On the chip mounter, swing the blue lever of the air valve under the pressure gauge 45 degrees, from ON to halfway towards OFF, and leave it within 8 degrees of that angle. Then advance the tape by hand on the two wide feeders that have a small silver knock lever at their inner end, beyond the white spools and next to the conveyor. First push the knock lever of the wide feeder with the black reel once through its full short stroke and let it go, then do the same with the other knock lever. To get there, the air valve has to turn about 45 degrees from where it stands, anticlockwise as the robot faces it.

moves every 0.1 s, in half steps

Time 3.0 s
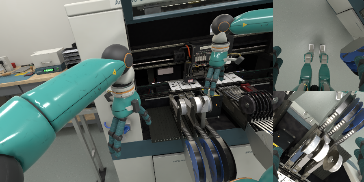C528 R578586400500600500431500428126t500425646i512574647m488574647e646530370 L490586340501600499568500574126t500575645i512426647m488426647e458537274

Re490492473 L500532500e478554513
Re488506475 L502534498e478558515
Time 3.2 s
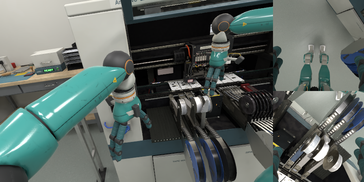C528 R578585400500600500431500428126t500425646i512574647m488574647e645529367 L490591340501600499568500574126t500575645i512426647m488426647e455543275

Re489516477 L502536500e480562515
Re489522481 L502534500e482562515
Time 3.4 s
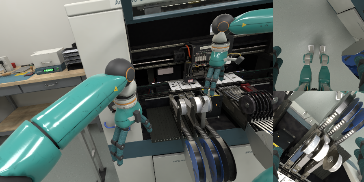C528 R578585400500600500431500428126t500425646i512574647m488574647e644531364 L490595340501600499568500574126t500575645i512426647m488426647e453550277

R500498502e490526485 L502534500e486560514
Re490528489 L502534500e488558512
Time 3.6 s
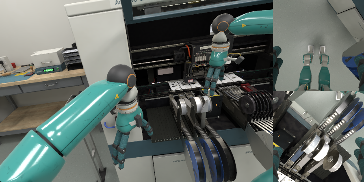C528 R578585400500600500431500428126t500425646i512574647m488574647e643534363 L491599340501600499568500574126t500575645i512426647m488426647e451557279

Re491528491 L500532500e490554512
R500500500e491526493 L500530500502500500500e491548509
